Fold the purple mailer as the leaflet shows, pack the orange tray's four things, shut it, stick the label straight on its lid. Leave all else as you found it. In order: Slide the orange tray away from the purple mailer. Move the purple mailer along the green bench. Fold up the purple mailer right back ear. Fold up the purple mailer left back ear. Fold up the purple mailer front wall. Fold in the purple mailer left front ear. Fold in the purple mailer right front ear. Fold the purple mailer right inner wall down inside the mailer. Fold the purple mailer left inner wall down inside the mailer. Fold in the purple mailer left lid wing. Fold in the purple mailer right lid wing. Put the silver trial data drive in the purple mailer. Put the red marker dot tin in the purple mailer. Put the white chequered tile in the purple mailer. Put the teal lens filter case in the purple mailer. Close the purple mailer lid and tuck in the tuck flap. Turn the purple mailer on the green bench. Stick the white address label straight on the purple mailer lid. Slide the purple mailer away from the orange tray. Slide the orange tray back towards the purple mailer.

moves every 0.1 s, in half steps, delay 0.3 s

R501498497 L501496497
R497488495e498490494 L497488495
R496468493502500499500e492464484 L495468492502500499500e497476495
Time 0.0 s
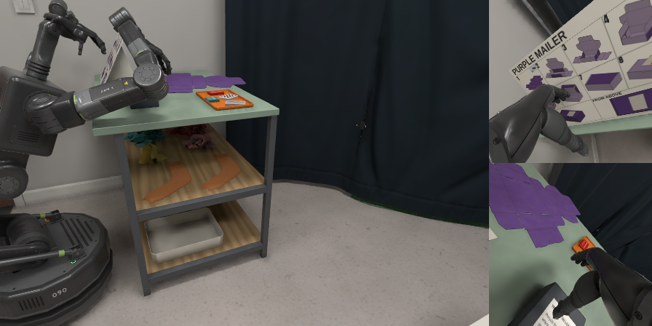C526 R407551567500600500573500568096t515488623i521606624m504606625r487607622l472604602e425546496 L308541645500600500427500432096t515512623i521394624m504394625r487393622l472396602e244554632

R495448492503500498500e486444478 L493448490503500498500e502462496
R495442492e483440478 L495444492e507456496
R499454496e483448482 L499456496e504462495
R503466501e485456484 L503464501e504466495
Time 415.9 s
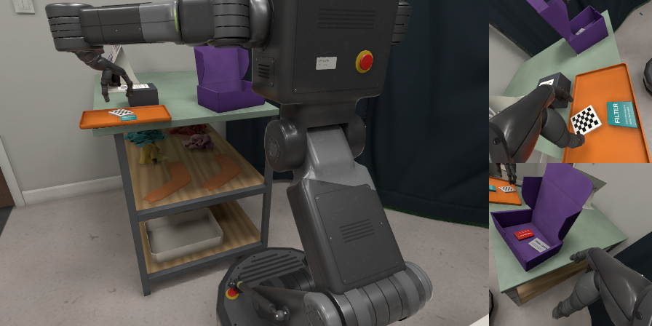C526 R542542585491598482411500545096t515488623i524604625m506607625r490540566l479539559e631498538 L390562510500600500441500419070t515496625i524411626m506411625r490460566l478461559e410505426

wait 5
L500514500t500499500
L498532501498498501500t500500499
L501540502t500500499
L501538502500498500500t500501500
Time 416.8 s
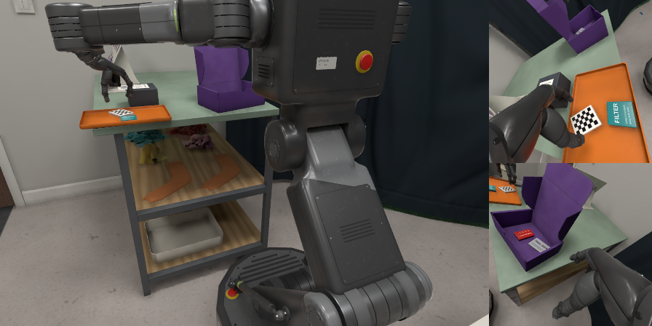C526 R542542585491598481411500545096t515488623i524604625m506607625r490540566l479539559e631498538 L390562510500600500442500419070t515496625i524411626m506411625r490460566l478461559e410505426

L500530500
L502524499
L502520499
L502520499
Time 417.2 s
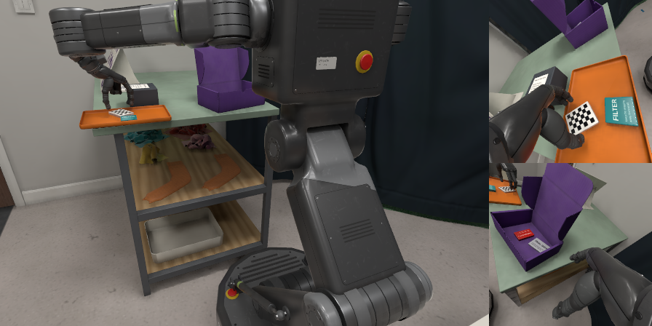C526 R542542585491598481411500545096t515488623i524604625m506607625r490540566l479539559e631498538 L390570511500600500443500418070t515496624i524411626m506411625r490460566l478461559e411508428

L502510499
hold
Lm500500501
Lt500495500i500504500m500505501
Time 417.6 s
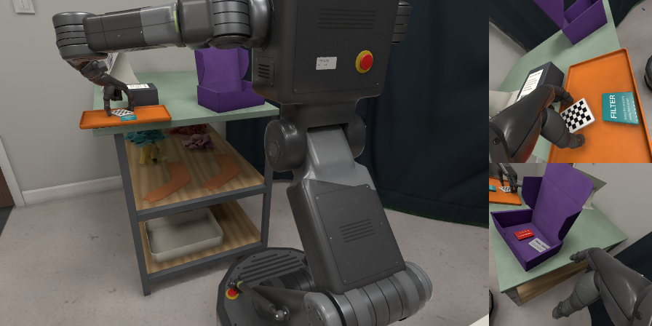C526 R542542585491598482411500545096t515488623i524604625m506607625r490540566l479539559e631498538 L390575511500600500443500418071t515496624i524411626m506411625r490460566l478461559e411510429

hold
Lt500495500i500504500m500505500
Lt500495500i500504500m500505500
Lt500495500i500504500m500505500
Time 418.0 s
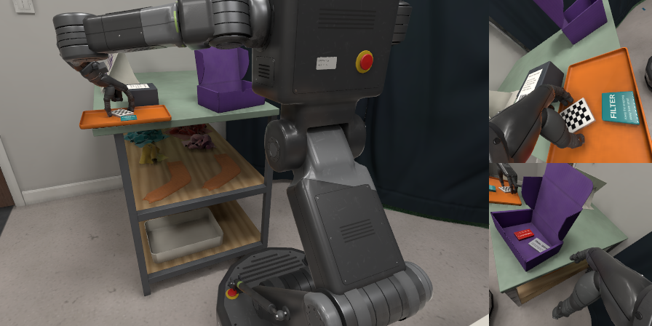C526 R542542585491598481411500545096t515488623i524604625m506607625r490540566l479539559e631498538 L390576511500600500443500418067t515494624i524413626m506412625r490460566l478461559e411510429

Li500504500m500505500
Lt500496500i500505500m500505500
Lt500496500i500505500m500505500
Lt500501500i500505500m500501500
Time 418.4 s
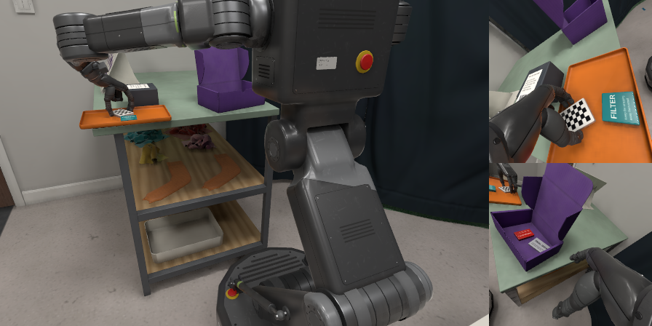C526 R542542585491598481411500545096t515488623i524604625m506607625r490540566l479539559e631498538 L390576511500600500443500418055t515488624i524418626m506418625r490460566l478461559e411510429

Lt500499500i500501500
Lt501486498i499506499m500506498r500500499l500500499
Lt502471495i499512498m500513497r500500497l501500497
Lt503463490i498518496m500517495
Lt502465491r500500497
Lt503464490i498519496m499519495r500500497l501499498
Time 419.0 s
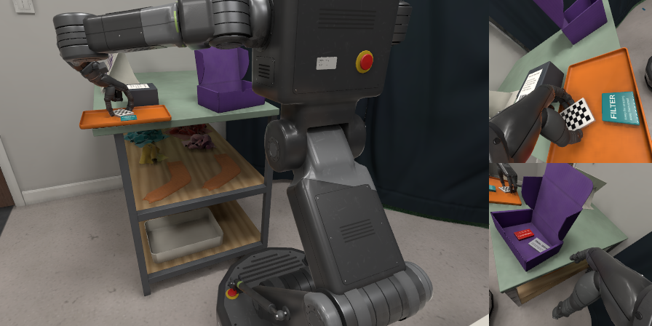C526 R542542585491598481411500545096t515488623i524604625m506607625r490540566l479539559e631498538 L390576511500600500443500418051t515486624i524420625m506420625r490460565l478461559e411510429

L502500499l501500498
Lr500500497l500500498
Li499519497r500499497l500500498
hold
Lr500499497l500499498
hold
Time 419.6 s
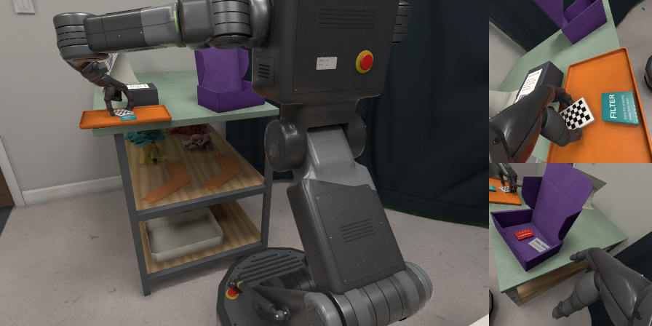C526 R542542585491598481411500545096t515488623i524604625m506607625r490540566l479539559e631498538 L390576511500600500443500418049t515485624i523421625m506421625r490460561l479460555e411510429

hold
L502486499t502464490r500499499l500499499
L502468499
L502436499
L502416499r499499499
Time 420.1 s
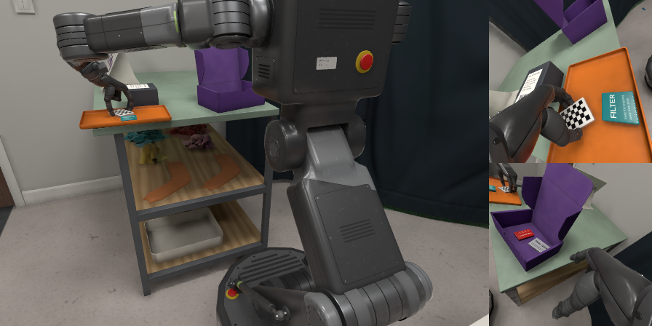C526 R542542585491598481411500545096t515488623i524604625m506607625r490540566l479539559e631498538 L390576511500600500443500418049t516485624i524421625m506421625r490459557l478459552e411510429

L503438498
hold
L502496499
hold
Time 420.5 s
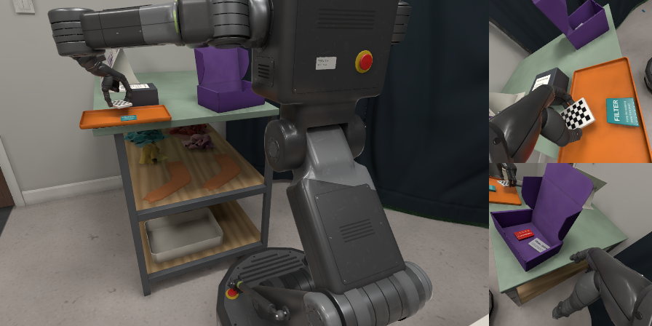C526 R542542585491598481411500545096t515488623i524604625m506607625r490540566l479539559e631498538 L390565511500600500443500418049t515485624i524421625m506421625r490458556l478458551e410506427

hold
hold
hold
hold
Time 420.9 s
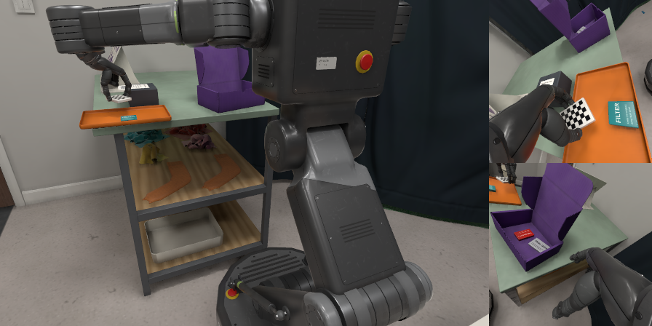C526 R542542585491598481411500545096t515488623i524604625m506607625r490540566l479539559e631498538 L390562511500600500443500418049t515485624i524421625m506421625r489458556l478458551e410506426

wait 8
L517448503500480500500e499474472
L539408508500462500500
L578422513500454500500
L612464517500454500500
L628488524500454500500
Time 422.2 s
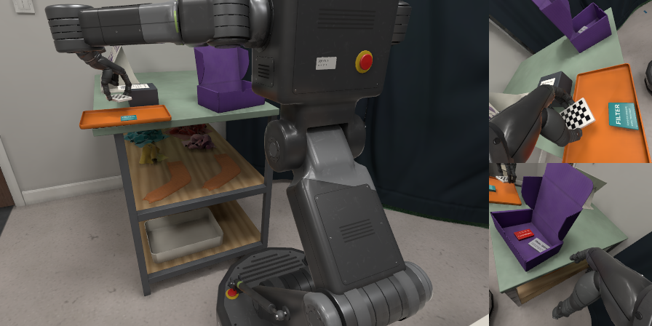C526 R542542585491598481411500545096t515488623i524604625m506607625r490540566l479539559e631498538 L391559511500600499447499415049t515485624i524421625m506421625r489458556l478458551e410504424

L631494524502454499500
L634496525502454499500
L632494523501454497500e498490544
L631494524501454497500
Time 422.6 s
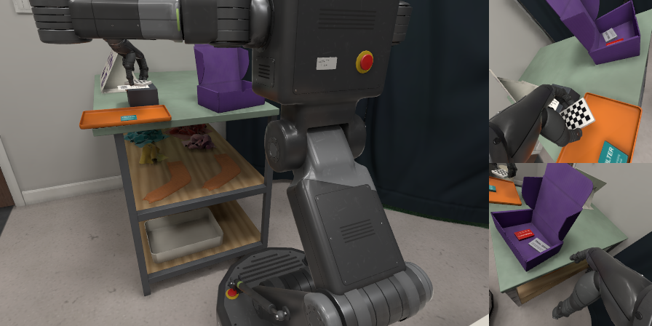C526 R542542585491598482411500545096t515488623i524604625m506607625r490540566l479539559e631498538 L411549515499600499479499402049t515485624i524421625m506421625r489458556l478458551e410500415

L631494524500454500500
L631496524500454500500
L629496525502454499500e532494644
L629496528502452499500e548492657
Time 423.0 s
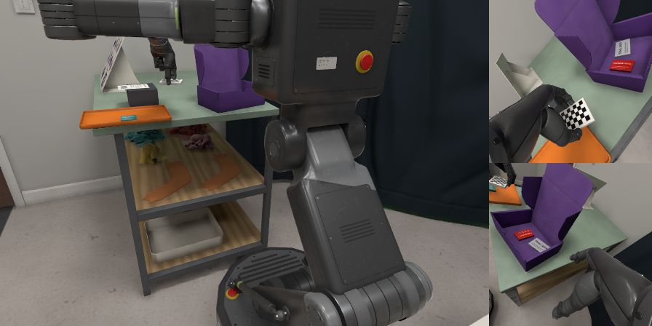C526 R542542585491598481411500545096t515488623i524604625m506607625r490540566l479539559e631498538 L439548520500600500512500401049t515485624i524421625m506421625r489458556l478458551e410498424

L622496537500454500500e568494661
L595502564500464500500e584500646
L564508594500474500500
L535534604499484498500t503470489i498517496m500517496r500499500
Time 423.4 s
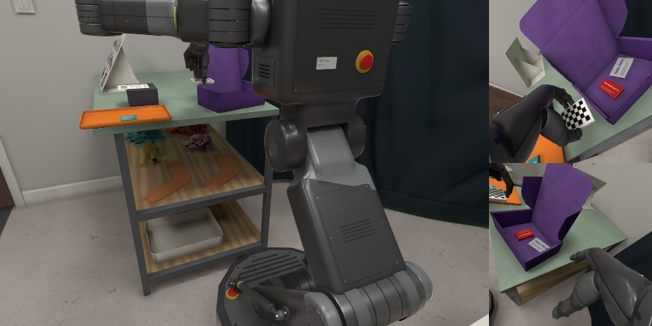C526 R542542585491598481411500545096t515488623i524604625m506607625r490540566l479539559e631498538 L470548527500600500548500412049t515485624i524421625m506421625r489458556l478458551e420497462

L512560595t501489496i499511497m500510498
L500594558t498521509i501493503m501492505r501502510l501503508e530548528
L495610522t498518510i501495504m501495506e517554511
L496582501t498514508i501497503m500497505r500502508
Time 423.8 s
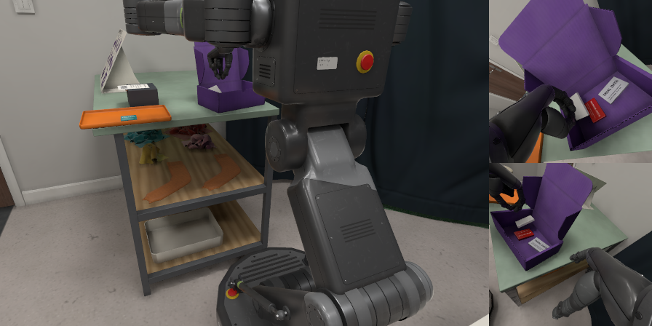C526 R542542585491598481411500545096t515488623i524604625m506607625r490540566l479539559e631498538 L482551544500600500562500421000t517450615i522440622m506440620r490457556l478458551e432499478

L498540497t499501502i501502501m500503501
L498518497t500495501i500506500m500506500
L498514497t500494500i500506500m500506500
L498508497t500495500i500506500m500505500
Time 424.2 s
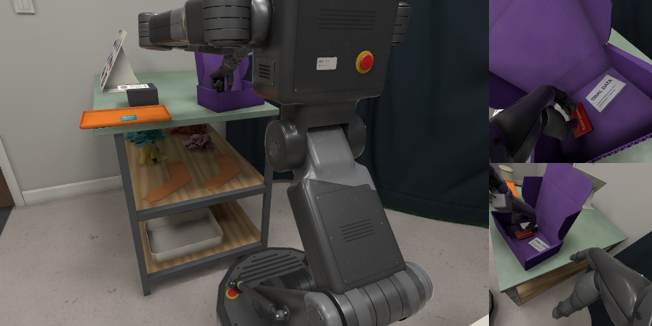C526 R542542585491598481411500545096t515488623i524604625m506607625r490540566l479539559e631498538 L482570552500600499562499422014t515466624i523436626m507438626r490460565l479461559e437509482

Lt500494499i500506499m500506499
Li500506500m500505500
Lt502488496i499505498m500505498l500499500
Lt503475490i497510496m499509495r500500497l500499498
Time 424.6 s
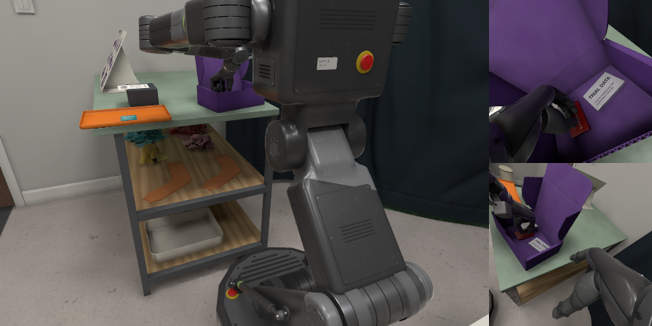C526 R542542585491598482411500545096t515488623i524604625m506607625r490540566l479539559e631498538 L482572552500600500562500421003t514462625i524443626m506444626r490460566l479461559e437510482

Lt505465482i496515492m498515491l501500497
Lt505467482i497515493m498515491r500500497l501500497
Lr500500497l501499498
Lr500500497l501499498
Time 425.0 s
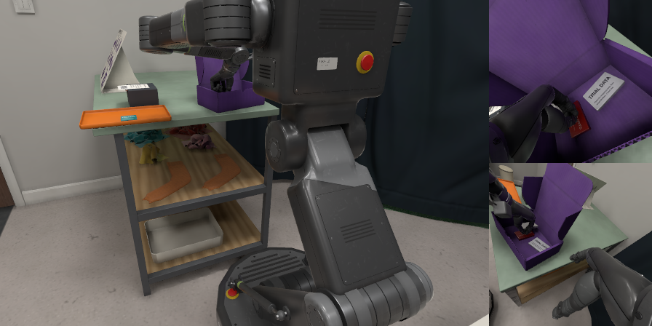C526 R542542585491598481411500545096t515488623i524604625m506607625r490540566l479539559e631498538 L482573552501600500562500421000t515456624i523449625m506449625r490460565l479461559e437511482

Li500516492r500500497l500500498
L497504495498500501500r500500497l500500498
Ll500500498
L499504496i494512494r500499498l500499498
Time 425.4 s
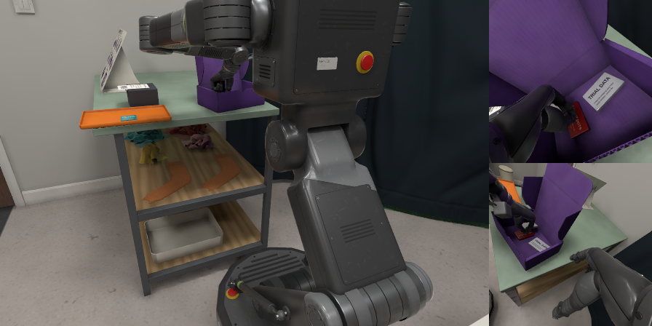C526 R542542585491598481411500545096t515488623i524604625m506607625r490540566l479539559e631498538 L482573552500600500562500421000t514455623i519448625m506450624r490460561l479460555e437511482

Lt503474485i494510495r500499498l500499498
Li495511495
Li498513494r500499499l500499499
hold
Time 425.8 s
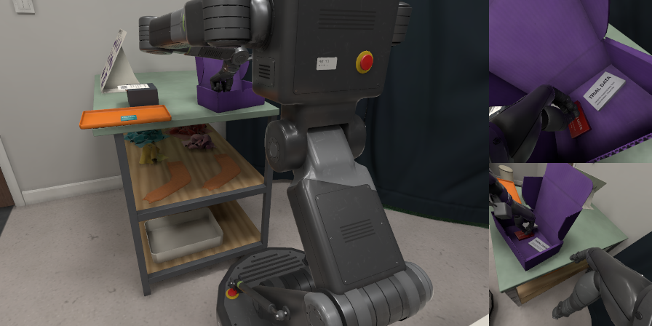C526 R542542585491598481411500545096t515488623i524604625m506607625r490540566l479539559e631498538 L482573552500600500562500421000t516450622i525452623m506450624r490460558l479460553e437511482

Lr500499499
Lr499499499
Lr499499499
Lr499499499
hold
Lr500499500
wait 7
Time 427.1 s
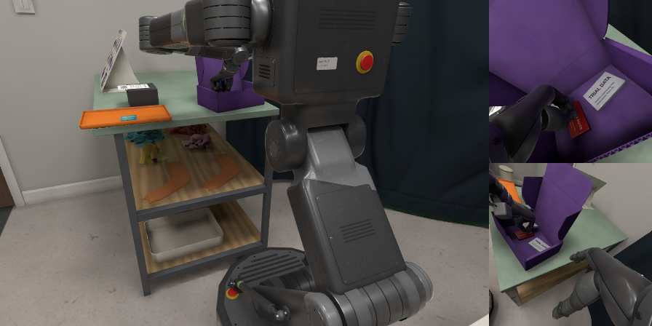C526 R542542585491598481411500545096t515488623i524604625m506607625r490540566l479539559e631498538 L482573552500600500562500421000t515449622i523451624m506450624r490457556l478458551e437511482

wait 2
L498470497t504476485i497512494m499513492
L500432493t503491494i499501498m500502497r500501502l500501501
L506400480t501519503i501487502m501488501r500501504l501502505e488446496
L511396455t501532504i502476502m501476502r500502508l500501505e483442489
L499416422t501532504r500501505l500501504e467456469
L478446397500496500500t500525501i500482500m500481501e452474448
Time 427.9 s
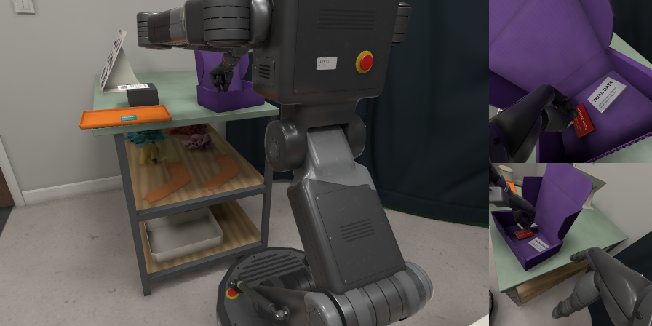C526 R542542585491598481411500545096t515488623i524604625m506607625r490540566l479539559e631498538 L482564552500600500562500421000t514449621i522449624m505449623r490458557l478459552e437508482

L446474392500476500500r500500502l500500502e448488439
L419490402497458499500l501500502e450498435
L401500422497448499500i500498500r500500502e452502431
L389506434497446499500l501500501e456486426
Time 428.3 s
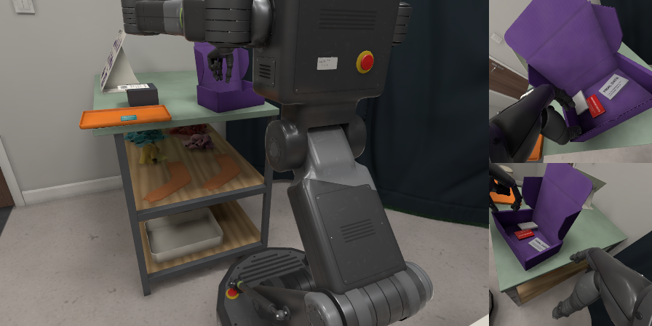C526 R542542585491598481411500545096t515488623i524604625m506607625r490540566l479539559e631498538 L480549535500600501564501423043t515482624i524424626m506424625r490459563l478460556e430498475

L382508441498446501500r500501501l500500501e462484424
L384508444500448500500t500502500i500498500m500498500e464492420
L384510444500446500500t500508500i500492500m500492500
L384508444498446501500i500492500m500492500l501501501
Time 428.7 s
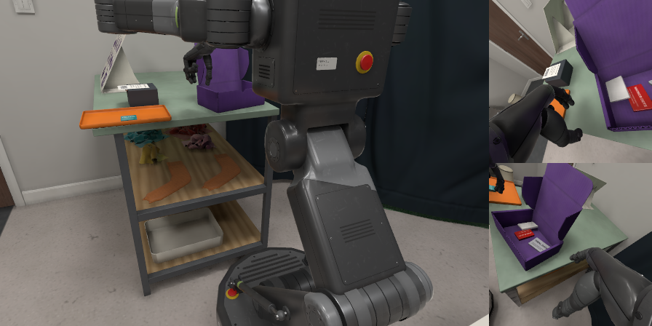C526 R542542585491598481411500545096t515488623i524604625m506607625r490540566l479539559e631498538 L459549519500600500588500452050t515486624i523421626m506421625r490459565l479460558e420497461

L384506444498448501500
L386506443498448501500
L386508443500448500500e491502439
L391512447501450502500e494500447
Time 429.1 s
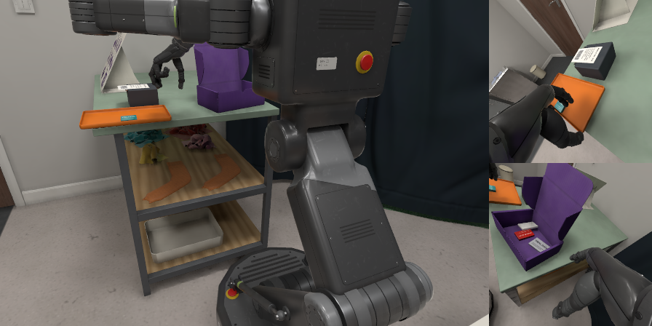C526 R542542585491598481411500545096t515488623i524604625m506607625r490540566l479539559e631498538 L434551507500600500599500489064t515493624i524414626m506414625r490460566l479461560e413497444

L407538456499456503500
L432562466498468501500
L465546483500484500500
L491514494501494502500
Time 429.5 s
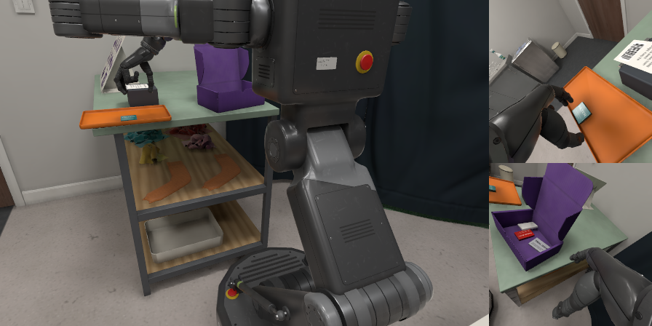C526 R542542585491598482411500545096t515488623i524604625m506607625r490540566l479539559e631498538 L410554496500600500596500527066t515494624i524413626m506413625r490460566l479461560e410498429

L503498498
hold
hold
hold
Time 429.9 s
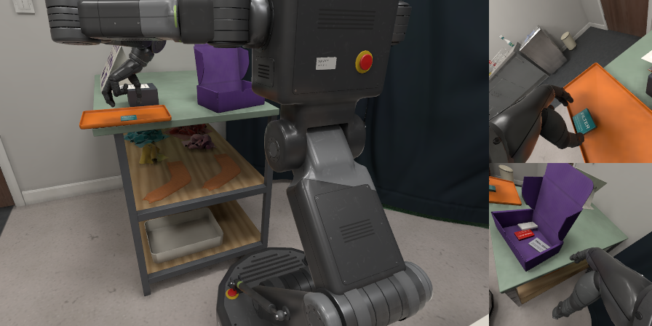C526 R542542585491598481411500545096t515488623i524604625m506607625r490540566l479539559e631498538 L403562493500600500593500537066t515494624i524413626m506413625r490460566l479461560e410501427

hold
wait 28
L502532499500504500500
L502564496500506500500
L502558496
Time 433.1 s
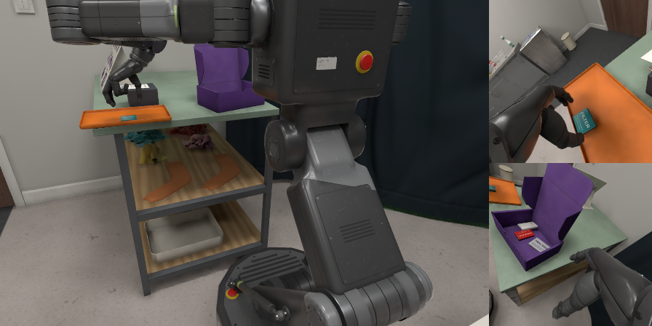C526 R542542585491598481411500545096t515488623i524604625m506607625r490540566l479539559e631498538 L404562493500600500593500537066t515494624i524413626m506413625r490460566l479461560e410501427

L502534499
L502522499
L502518499
L502510499
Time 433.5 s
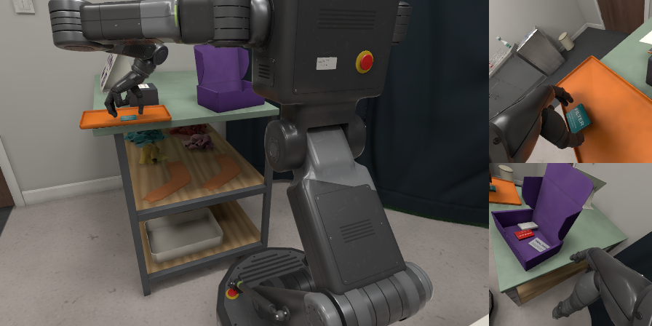C526 R542542585491598481411500545096t515488623i524604625m506607625r490540566l479539559e631498538 L404572493500600499594500535066t515494624i524413626m506413625r490460566l479461560e410504427

hold
hold
Lt500495500i500502500m500503500
Lt500493500i500504500m500505500
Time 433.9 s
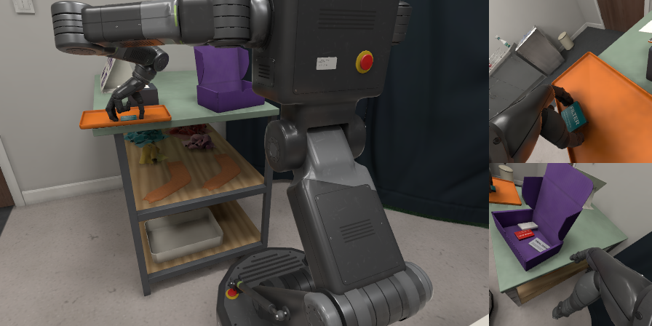C526 R542542585491598481411500545096t515488623i524604625m506607625r490540566l479539559e631498538 L404576493500600500594500535066t515494624i523413626m506413625r490460566l479461560e410505428

hold
Lt500495500i500504500m500505500
L503500498t500496500i500504500m500505500
Lt500496500i500504500m500505500
Lt500496500i500505500m500505500
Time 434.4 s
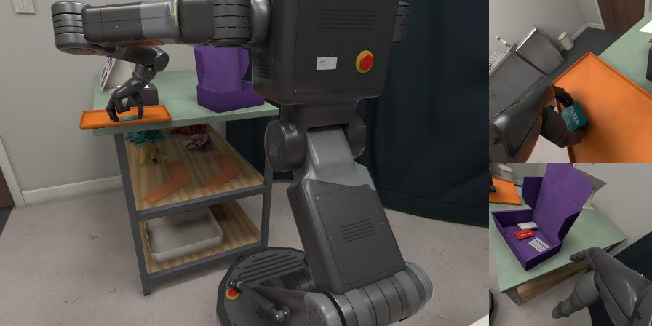C526 R542542585491598481411500545096t515488623i524604625m506607625r490540566l479539559e631498538 L404576493500600500594501535058t515488624i524415626m506416625r490460566l479461560e410505428

Lt500496500i500505500m500505500
Lt500501500i500505500m500499500
Li500505500
Li500505500
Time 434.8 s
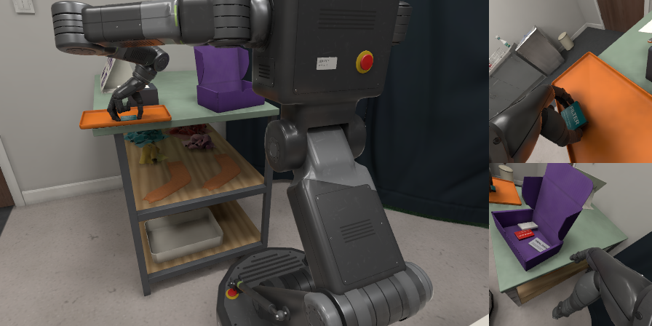C526 R542542585491598481411500545096t515488623i524604625m506607625r490540566l479539559e631498538 L404576493500600500594500535051t515486624i524419626m506421625r490460566l479461560e410505428

Lt500493500i500503500m500504500l500500499
Lt501478497i499509499m500511498r500499498l500500498
Lt502466492i498516497m500516496r500500497l501500497
Lt503464490i498518496m500517495r500500497
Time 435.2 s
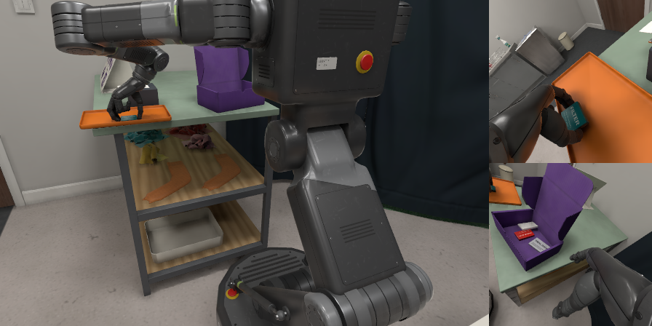C526 R542542585491598481411500545096t515488623i524604625m506607625r490540566l479539559e631498538 L404576493500600500594501535051t515487624i524421626m506420625r490460566l479461560e410505428

Lt503464490i498520496m499519495r500500497l501499497
Lt503464489r500500497
Lr500500497l500500498
Lr500500497l500500498
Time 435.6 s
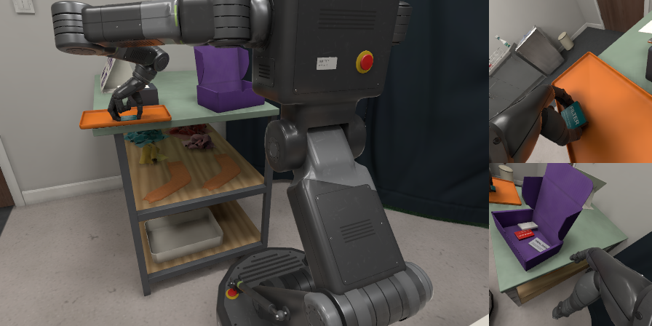C526 R542542585491598481411500545096t515488623i524604625m506607625r490540566l479539559e631498538 L404576493500600500594500535046t515483624i523422625m506422625r490460563l479461557e410505428

hold
L501500497r500499497l500499498
L501498497
hold
Lm500518494r500499499l500499499
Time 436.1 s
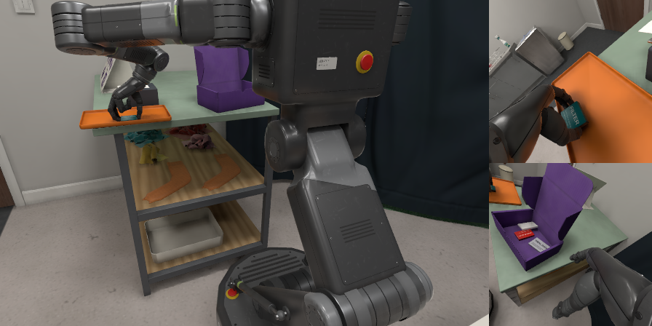C526 R542542585491598481411500545096t515488623i524604625m506607625r490540566l479539559e631498538 L404576493500600500594500535046t515483624i523422625m506423625r490460559l479461554e410505428

hold
hold
Li499519496r499499499l500499499
hold
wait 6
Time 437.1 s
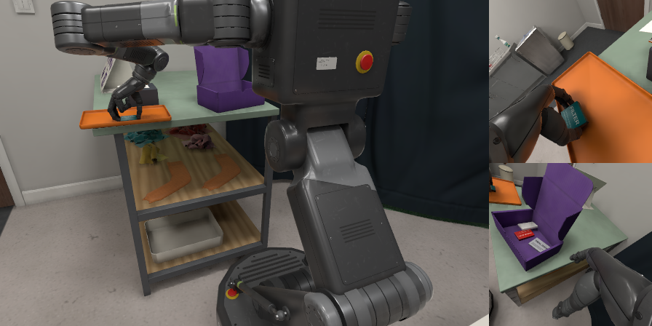C526 R542542585491598481411500545096t515488623i524604625m506607625r490540566l479539559e631498538 L404576493500600500594500535046t515483624i524422625m506423625r490458556l478458551e410505428

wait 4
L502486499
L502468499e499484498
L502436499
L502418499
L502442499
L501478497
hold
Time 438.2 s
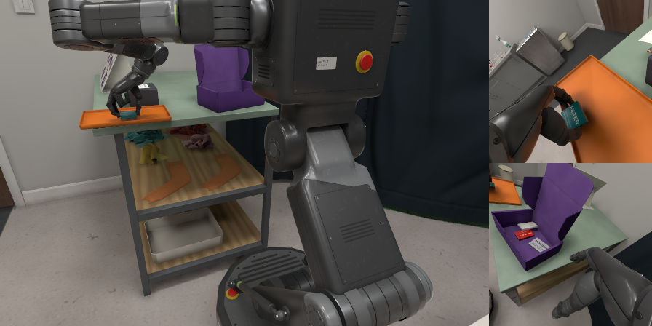C526 R542542585491598481411500545096t515488623i524604625m506607625r490540566l479539559e631498538 L404569493500600500594500535046t515483624i524422625m506423625r490458556l478458551e410503427

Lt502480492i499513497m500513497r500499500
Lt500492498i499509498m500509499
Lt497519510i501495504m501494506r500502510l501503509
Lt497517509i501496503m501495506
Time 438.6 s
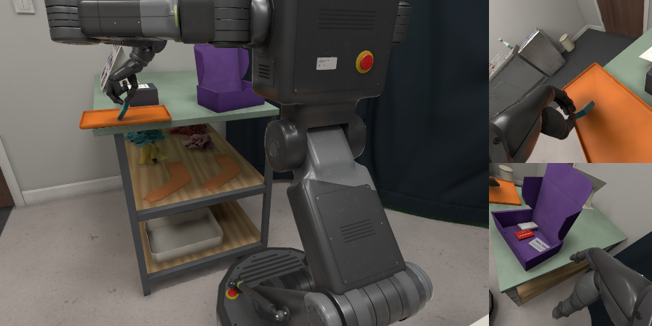C526 R542542585491598481411500545096t515488623i524604625m506607625r490540566l479539559e631498538 L404562492500600500594500535000t518451615i522440622m506439620r490458556l478458551e410501426

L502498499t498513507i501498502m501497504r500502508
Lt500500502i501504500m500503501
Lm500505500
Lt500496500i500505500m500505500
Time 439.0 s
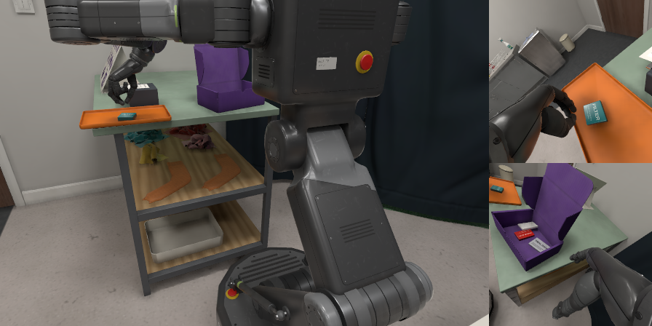C526 R542542585491598481411500545096t515488623i524604625m506607625r490540566l479539559e631498538 L404562492500600500594500535007t515461622i523438625m506439624r490460564l479461558e410501426

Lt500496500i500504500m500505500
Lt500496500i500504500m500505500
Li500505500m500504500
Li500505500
